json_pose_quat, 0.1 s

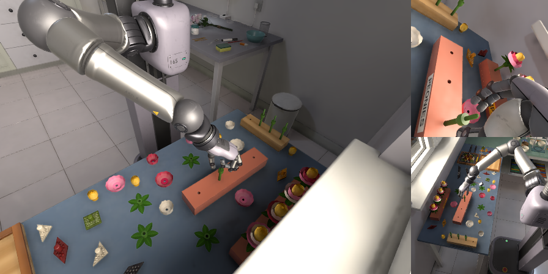R 517 -144 108, 0 -2 -100, 66 75 -1, 33, tips 13 16 105, 20 62 105, 5 62 106, -8 34 54. Base. Camera 723 -423 549, -51 50 -70, 66 75 6
{"arm": {"position": [0.517, -0.144, 0.108], "rotation": [0.005, 0.353, 0.936, -0.008], "gripper": 0.033, "thumb": [0.013, 0.016, 0.105], "index": [0.020, 0.062, 0.105], "middle": [0.005, 0.062, 0.106], "ring": [-0.008, 0.034, 0.054]}, "base": [0.000, 0.000, 0.000]}

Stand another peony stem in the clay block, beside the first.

{"arm": {"position": [0.514, -0.135, 0.139], "gripper": 0.036, "thumb": [0.013, 0.014, 0.105], "index": [0.020, 0.064, 0.105], "middle": [0.005, 0.064, 0.106], "ring": [-0.008, 0.034, 0.055]}}
